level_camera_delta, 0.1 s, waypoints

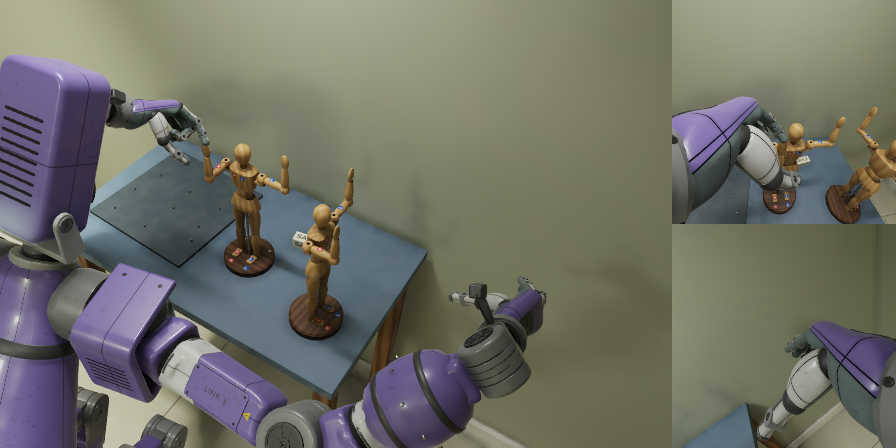R 288 734 588, -22 57 79, 96 0 27, 96, tips 15 -12 123, 21 106 124, 4 106 125, -13 107 122. L -226 728 898, 61 75 -25, -41 3 -91, 29, tips 15 -16 125, 18 -77 125, 6 -43 74, -10 -40 66. Base. Camera 1094, 4 71 70, 100 -6 0

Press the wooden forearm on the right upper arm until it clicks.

R500500501500500500500i500500500r500500500 L501492500498500504504t500503500i494495500m500500500r500500500 B500499500
